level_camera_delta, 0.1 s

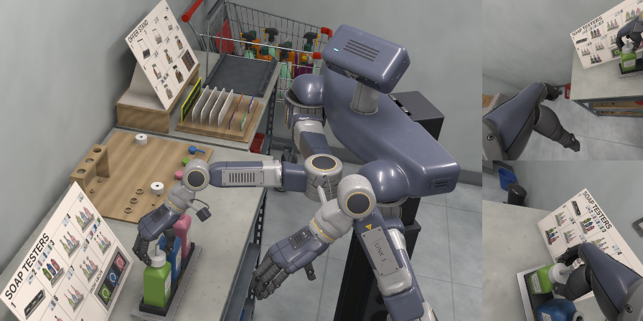R -141 1102 1145, 1 100 -1, -88 0 -47, 34, tips 14 21 124, 24 71 125, 6 70 124, -9 40 59, -21 40 53. L 144 906 888, 0 100 0, 96 0 29, 96, tips 15 12 123, 21 -106 124, 4 -106 125, -13 -107 122, -28 -104 102. Base. Camera 1286, 4 57 82, 100 -6 0

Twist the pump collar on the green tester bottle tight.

R499500499501537501485t504516496i499491498m500494498r500501499l500500499 L499500500500500500500 B500500500
